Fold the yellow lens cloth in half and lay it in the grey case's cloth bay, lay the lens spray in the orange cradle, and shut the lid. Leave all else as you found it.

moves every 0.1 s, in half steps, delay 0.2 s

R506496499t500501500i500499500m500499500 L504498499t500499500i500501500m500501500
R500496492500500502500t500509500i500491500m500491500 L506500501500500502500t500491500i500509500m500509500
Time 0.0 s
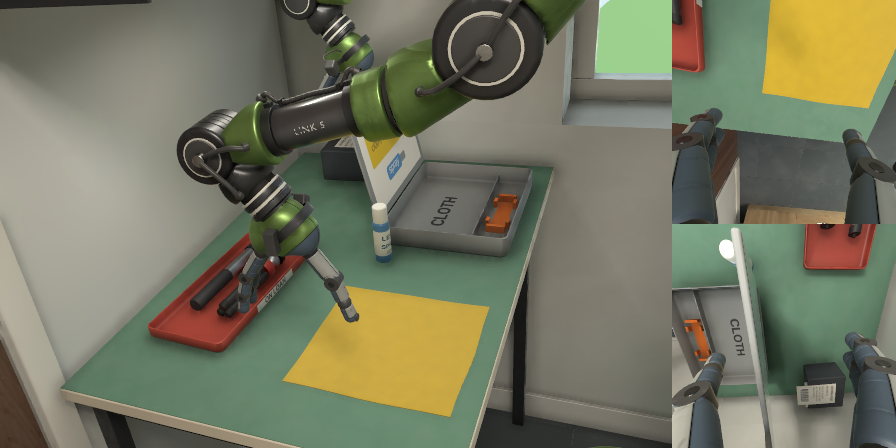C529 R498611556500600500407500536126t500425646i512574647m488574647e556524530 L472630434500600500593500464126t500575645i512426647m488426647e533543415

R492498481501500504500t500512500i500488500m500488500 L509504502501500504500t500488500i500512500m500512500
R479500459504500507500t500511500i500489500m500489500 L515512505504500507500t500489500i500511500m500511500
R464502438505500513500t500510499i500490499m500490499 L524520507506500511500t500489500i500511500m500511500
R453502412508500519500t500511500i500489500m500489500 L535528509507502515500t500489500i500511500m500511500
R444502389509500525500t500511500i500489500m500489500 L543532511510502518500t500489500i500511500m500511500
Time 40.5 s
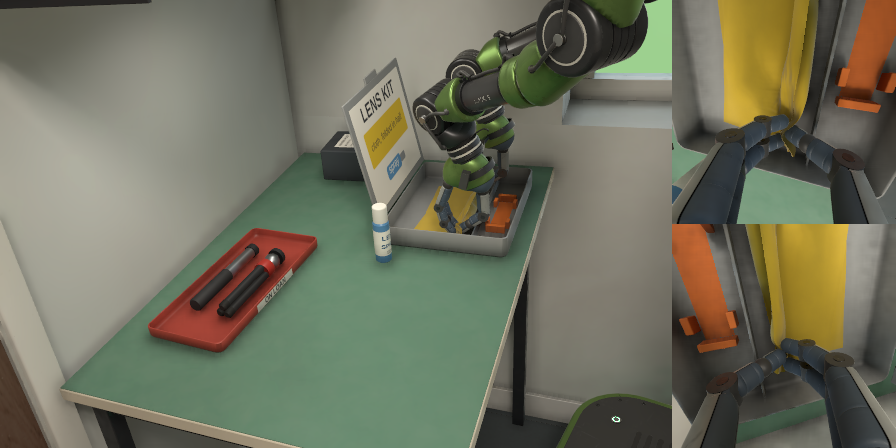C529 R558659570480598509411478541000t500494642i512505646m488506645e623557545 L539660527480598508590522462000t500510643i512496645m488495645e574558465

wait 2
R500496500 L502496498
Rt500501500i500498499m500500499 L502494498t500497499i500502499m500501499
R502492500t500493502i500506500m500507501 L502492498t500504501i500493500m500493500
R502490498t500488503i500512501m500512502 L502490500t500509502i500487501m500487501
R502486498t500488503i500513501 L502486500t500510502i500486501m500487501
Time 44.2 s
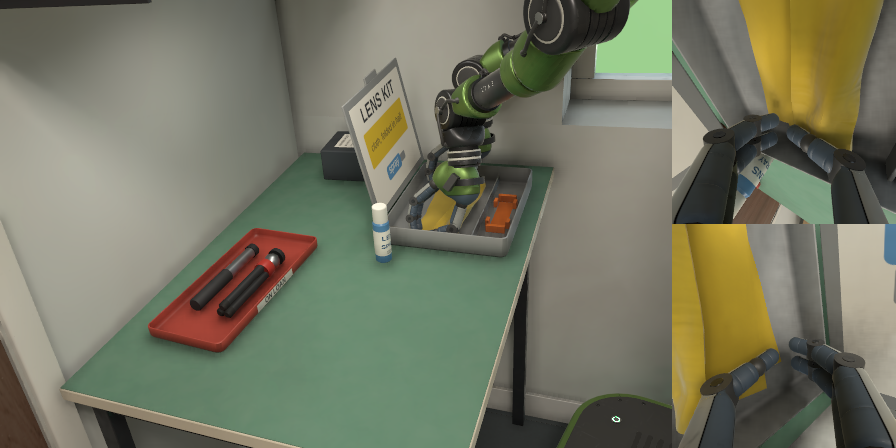C529 R539661580443581513429443541011t500486645i512514646m488514646e622556548 L524661529442582500566547441008t500511644i512486646m488486647e572554477

R485502507t500497502 L472504514512498499500t500507503
R484502510t500496502 L469504517514498499500t500508503
R486502509 L469504517514498499500t500508504
R486502509t500495502 L471504518514498497500t500508504
R486504509 L473504516514498497500t500508504
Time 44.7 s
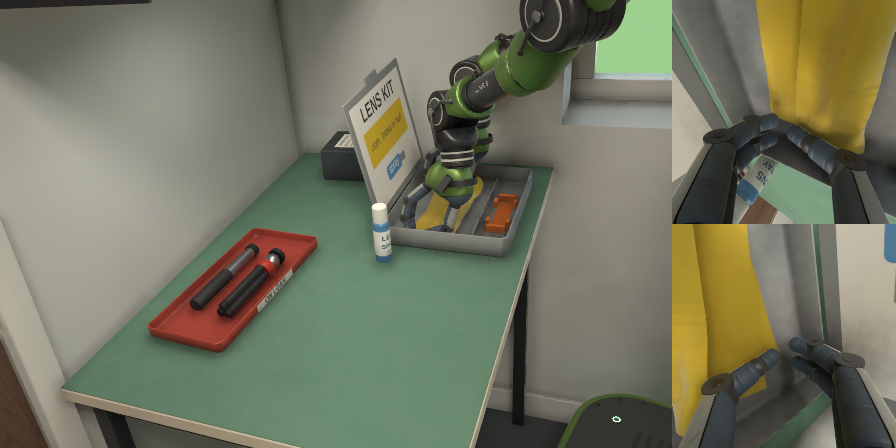C529 R538661580443581513429443541010t500487644i512514646m488515646e619554549 L521661531443582504567549444009t500512644i512486646m488486647e570554477

R487504507t500495502 L477506515512498498500t500508503
L480508512510498500500t500508503
L484508512
Rt500495502 L486510509
hold
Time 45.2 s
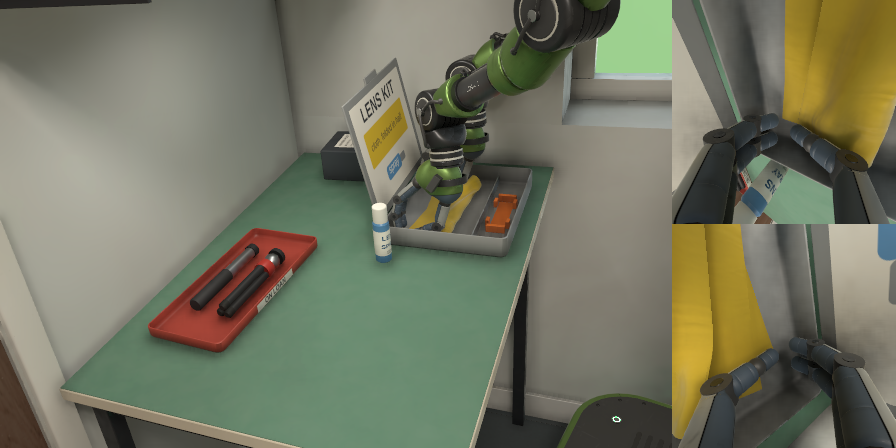C529 R536661581443581513429443541012t500486645i512514646m488515646e616553551 L517660533445583509569551449013t500516646i512486646m488486647e568553477

Lt500505502
R493506504t500495502
Rt500495503
Lt500504502
hold
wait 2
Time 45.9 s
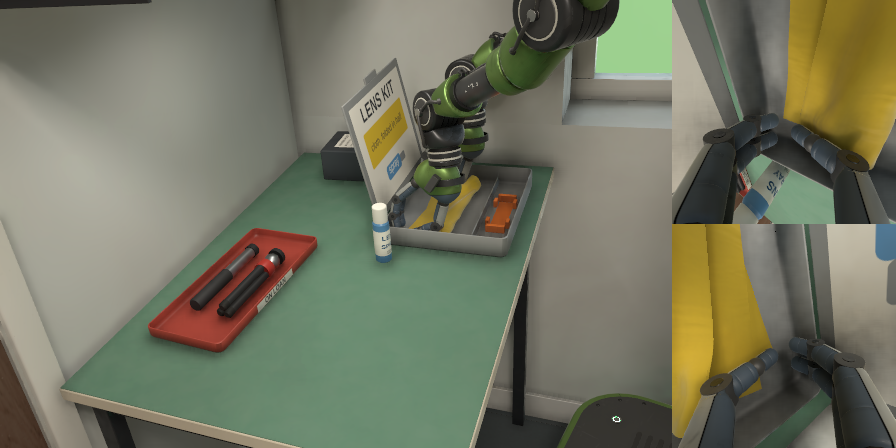C529 R536660582443581513429443541012t500485646i512514646m488515646e616553551 L516660533445583509569551450013t500516645i512486646m488486647e568553478

Lt500505503
Rt500494502
hold
R496502501 L493506506
R496498501t500493502 L493502506
R498486500500500498500 L493492506
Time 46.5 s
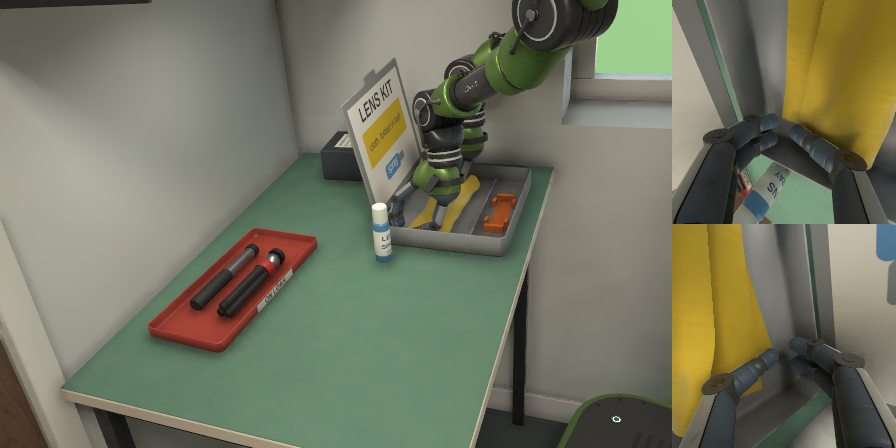C529 R536661582443581514429443541012t500485646i512514646m488515646e615553551 L516660533445583509569552450012t500515646i512486646m488486647e568553478

R504472499501502496500 L497482507504498501500
R516460497503508487500t500496501 L502472510507492496500
R531454493507514476500t500502499 L513462512512486491500t500502500
R537458492508518470500t500505498 L519460512519476484500t500498499
R535468493508518470500 L523466511524468477500t500496498
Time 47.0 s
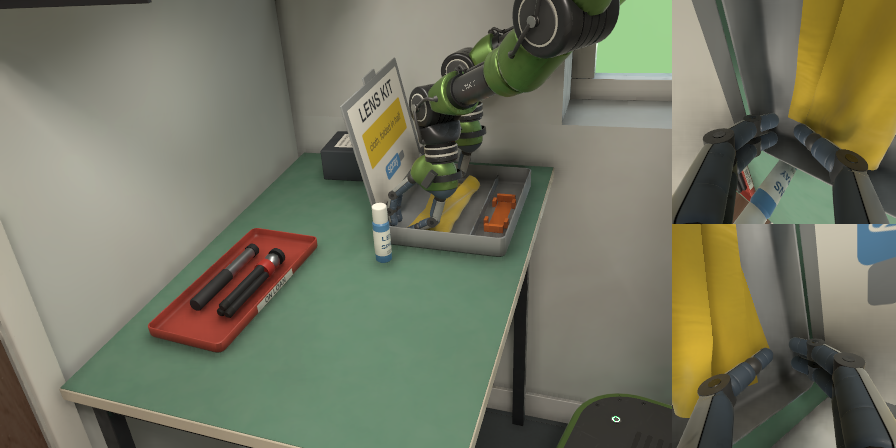C529 R536657582447583515427446542018t500479647i512514646m488515646e619555549 L515658535446583510571552452017t500520648i512486646m488486647e569554475

R523480495506512478500 L517476511524468477500t500496498
L512486510520474479500
R506498501t500501500 L506492507514484487500
hold
hold
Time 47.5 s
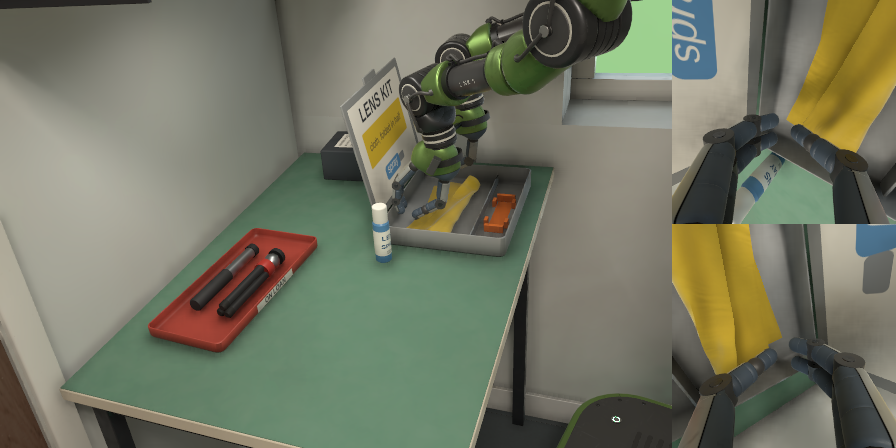C529 R542652581462590522423456547013t500484646i512514646m488515646e621556547 L519653537456589512585546474013t500516646i512486646m488486647e571556470

hold
hold
hold
R505502495500500498500 L503506497500500498500
R510504492497502495500 L505512495497500495500
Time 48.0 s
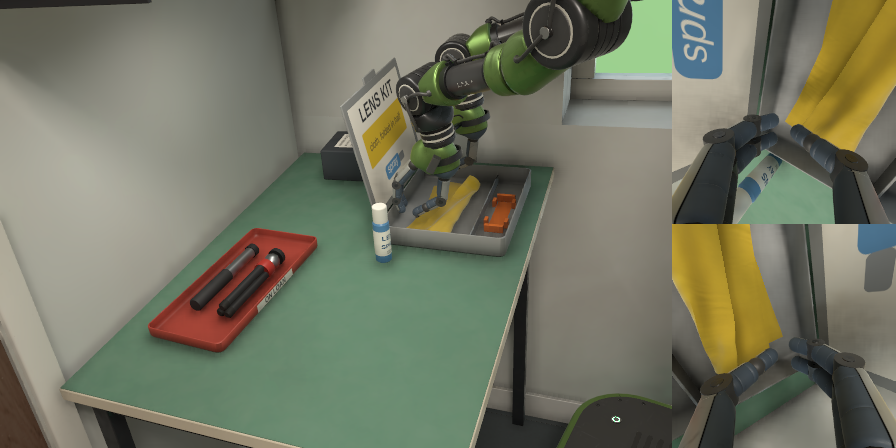C529 R542652582462590522423456547013t500485646i512514646m488515646e621556546 L519652538457589513586545476013t500516646i512486646m488486647e571557469

R523508483496502491500 L507524492496500489500
R530512477493502487500 L509532492495500485500
R533520474492502483500 L509536492495500485500
R530524477490500482500 L510534492495500487500
R519528486490500484500 L509524494496500491500
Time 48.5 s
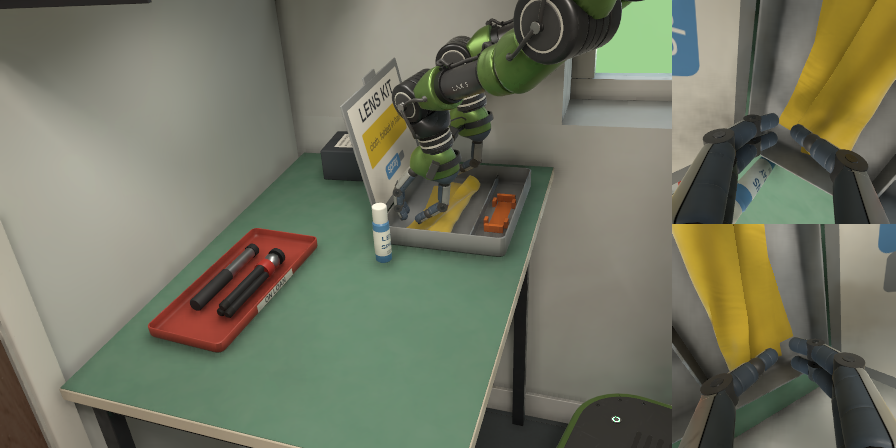C529 R545653579467592520422461548013t500485646i512514646m488515646e621556546 L520656537462592511589539475013t500516646i512486646m488486647e568555472

R512530491490500484500 L509516494498500492500
R507526496491500488500 L514508491498500492500
R505522497494500489500 L520504490498500492500
R507514496 L527502484498500490500
R511508494497500495500 L531502483496500491500
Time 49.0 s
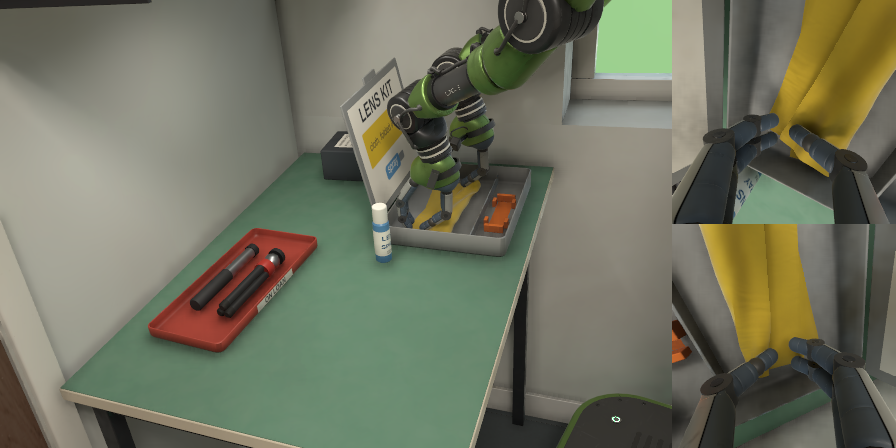C529 R549659577477596514418473551012t500485646i512514646m488515646e614553549 L522661536469594509591533475011t500514645i512486646m488486647e564553477

R517504492497500497500 L535502480496500489500
R521502492497500495500 L535502482498500488500t500503501
R525502491497500495500 L535502482498500488500
R526500488497500495500 L535502482498500490500t500504501
R528500488497500495500 L535502480498500490500
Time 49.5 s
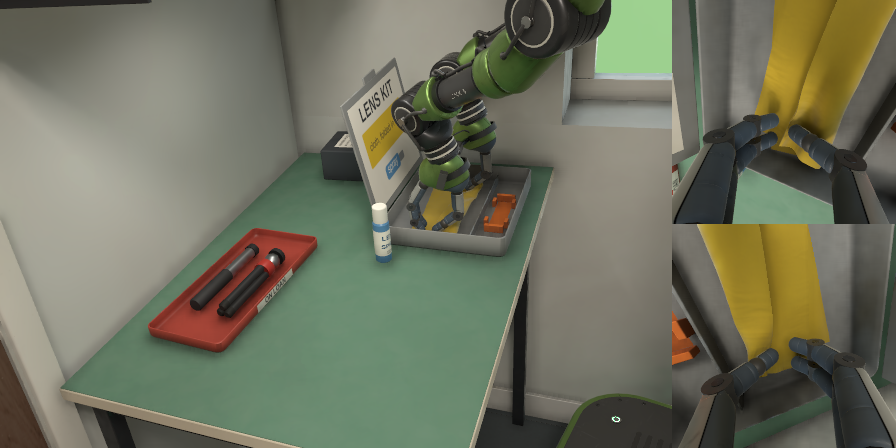C529 R551661576481597512417477551011t500486645i512514646m488515646e611551551 L528661533475597507593526474010t500513645i512486646m488486647e566554474

R528500488497500495500t500498500 L535502480498500492500t500505502
R525496491 L533502481496500493500
R519492492500500500500 L531502483497500495500
R513476495506500509500t500498501 L526496486500500498500t500505502
R506460501510500518500 L520486490501500504500t500506502
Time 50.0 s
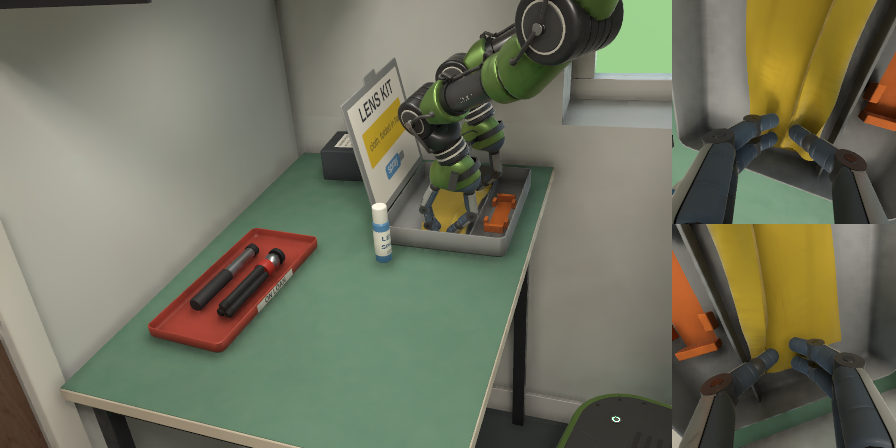C529 R556661573484598510416481552012t500485645i512514646m488515646e614553549 L534661530481598506594520474011t500514645i512486646m488486647e569556471

R498450509515500523500t500500501 L511468494503502516500
R487446517516500527500t500501500 L503454495505504523500
R474454530516500525500 L487446497505508532500t500498499
R465464538513500522500 L469450498501512535500
R465476538512500516500 L451460500497520533500t500496499
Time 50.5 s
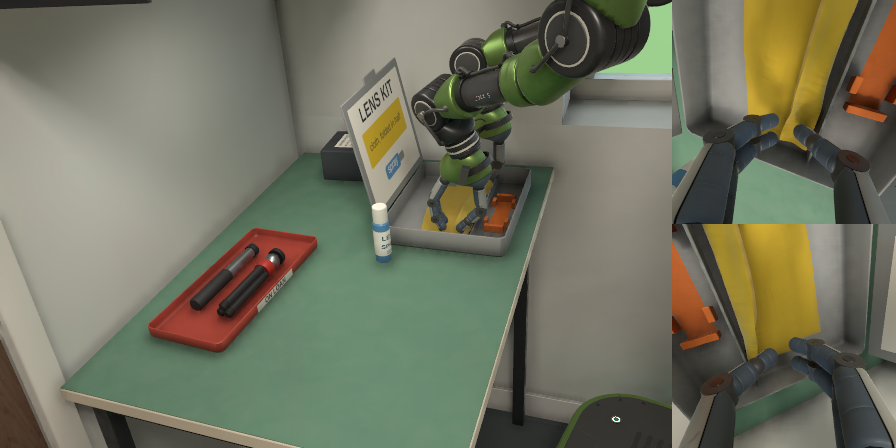C529 R555654575472595517420467550013t500484646i512514646m488515646e628558544 L537656528474596507592527473016t500519647i512486646m488486647e574558464

R470486531509500512500 L441470500493524532500
R481492518 L447480499493522526500
L461486498494516520500
L477490499496510511500
hold
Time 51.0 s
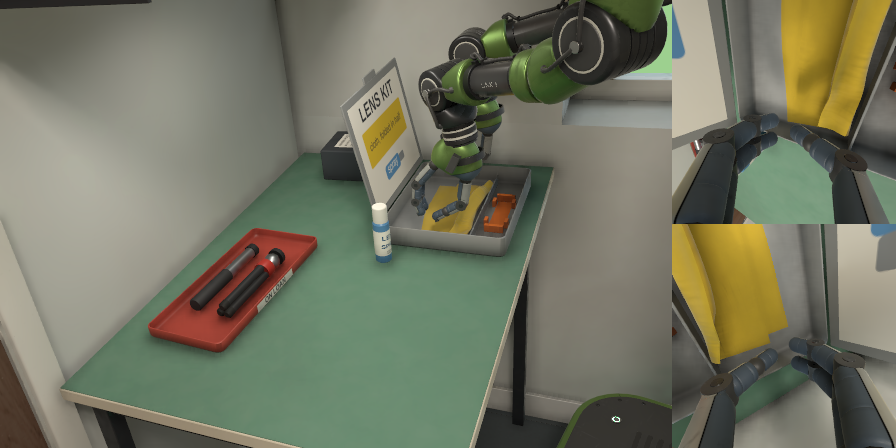C529 R549650582463590523423457547013t500484646i512514646m488515646e629558544 L527650528456589510581544461012t500515646i512486646m488486647e578560460

hold
hold
hold
hold
R496502499497498503500 L502504508506500501500
R491508498493494508500 L502508520514498499500
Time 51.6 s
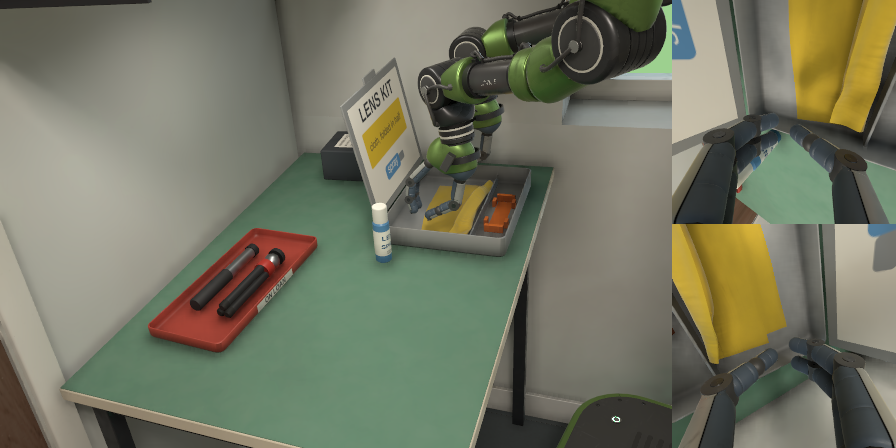C529 R549649582463590523424456547013t500484646i512514646m488515646e629558544 L525649528453588510578546457012t500515646i512486646m488486647e577560460

R481516498489488515500 L502518540525498495500
R471526496486484521500 L504528556535498493500
R464532495485482524500 L504536567539498492500
R466536495487482523500 L504540565540498494500
R474538493490486519500 L503540551530498496500
